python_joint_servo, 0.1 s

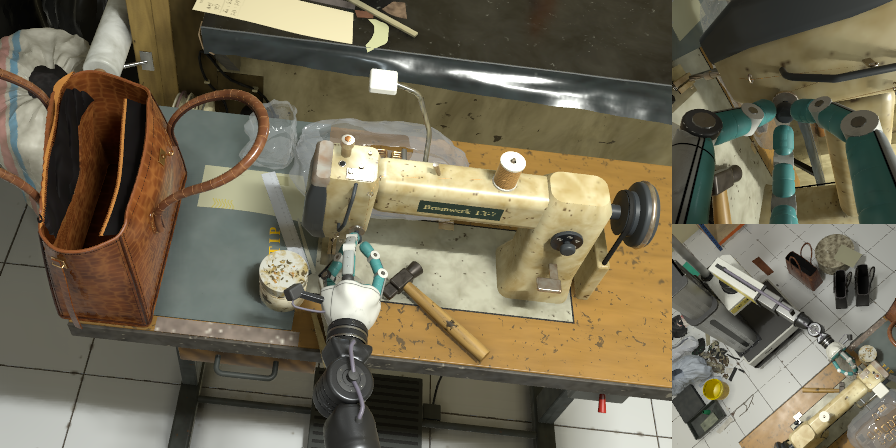R joints 77 93 97 -76 -14 124, 193 -858 885, -1 -100 -6, -73 -3 68, 15, tips 0 -16 146, 13 7 146, -13 7 146. Torso joints 420. Camera 255 -180 1901, -2 -58 -82, -99 -8 8
arm.servo_j([1.338, 0.093, 0.097, -1.333, -0.252, 2.156])
arm.gripper.move(0.015)
arm.move_thumb(0.000, -0.016, 0.146)
arm.move_index(0.013, 0.007, 0.146)
arm.move_middle(-0.013, 0.007, 0.146)
torso.move(0.420)

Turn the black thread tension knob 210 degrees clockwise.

arm.servo_j([1.329, 0.081, 0.085, -1.340, -0.262, 2.164])
arm.gripper.move(0.023)
arm.move_thumb(0.000, -0.021, 0.146)
arm.move_index(0.018, 0.010, 0.146)
arm.move_middle(-0.019, 0.010, 0.146)
